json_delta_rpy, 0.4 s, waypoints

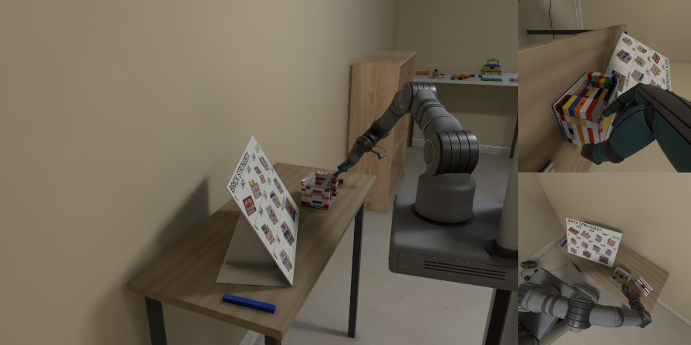R 369 -386 87, 69 -5 -73, 11 99 4, 30, tips 12 11 104, 10 71 105, 6 37 62. Base. Camera 179 1063 654, 30 -88 -37, -95 -31 -3

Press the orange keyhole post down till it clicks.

{"arm": {"position": {"x": 1.6, "y": 1.7, "z": -5.8}, "rotation": {"roll": -1.9, "pitch": 1.4, "yaw": -0.1}, "grip": 0.30, "thumb": {"thumb_x": 0.1, "thumb_y": 0.0, "thumb_z": 0.0}, "index": {"index_x": 7.2, "index_y": -12.3, "index_z": 0.1}, "middle": {"middle_x": 0.0, "middle_y": 0.0, "middle_z": 0.1}}, "base": {"forward": 0.0, "left": 0.1, "turn_left": 0.0}}
